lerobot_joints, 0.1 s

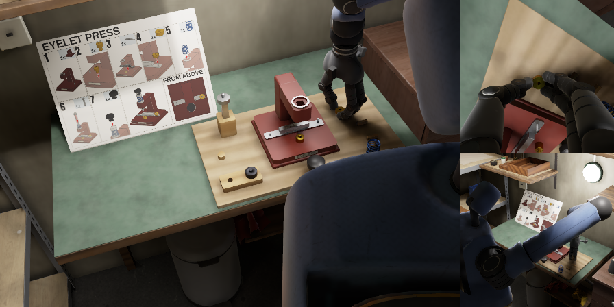R joints 116 8 -126 101 -55 19 -45, 732 59 34, 0 0 -100, -70 -71 0, 15, tips 0 -19 177, 15 19 178, -15 17 178. Torso joints 638. Base. Camera -296 183 932, 68 13 -72, 9 -99 -9
{"j1.pos": 116.1, "j2.pos": 8.5, "j3.pos": -125.7, "j4.pos": 101.3, "j5.pos": -54.6, "j6.pos": 19.5, "j7.pos": -44.7, "grip.pos": 10, "thumb_x.pos": 0.0, "thumb_y.pos": -19.4, "thumb_z.pos": 176.6, "index_x.pos": 15.2, "index_y.pos": 18.8, "index_z.pos": 178.1, "middle_x.pos": -15.2, "middle_y.pos": 17.1, "middle_z.pos": 177.8, "t1.pos": 637.9, "forward.pos": 0.0, "left.pos": 0.0, "turn_left.pos": 0.0}

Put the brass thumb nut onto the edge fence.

{"j1.pos": 116.1, "j2.pos": 8.4, "j3.pos": -125.7, "j4.pos": 101.3, "j5.pos": -54.6, "j6.pos": 19.5, "j7.pos": -44.7, "grip.pos": 0, "thumb_x.pos": 0.0, "thumb_y.pos": -6.9, "thumb_z.pos": 171.6, "index_x.pos": 15.2, "index_y.pos": 9.6, "index_z.pos": 175.1, "middle_x.pos": -15.2, "middle_y.pos": 9.1, "middle_z.pos": 175.0, "t1.pos": 637.8, "forward.pos": 0.0, "left.pos": 0.0, "turn_left.pos": 0.0}
